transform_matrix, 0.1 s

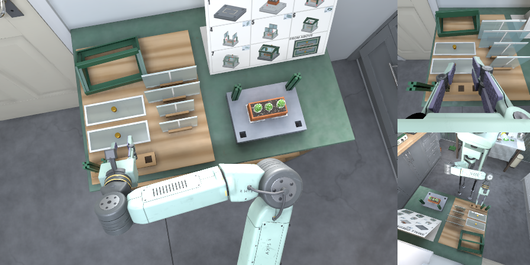R 684 279 179, 72 7 -69, 10 -99 0, 35. Base. Camera 519 84 1035, 22 -2 -98, -8 -100 1
matrix: 0.691 0.102 0.716 0.684 0.071 -0.995 0.073 0.279 0.719 0.000 -0.695 0.179; gripper: 0.035
base: 0.000 0.000 0.000

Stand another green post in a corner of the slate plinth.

matrix: 0.696 0.100 0.711 0.663 0.069 -0.995 0.073 0.318 0.714 -0.001 -0.700 0.174
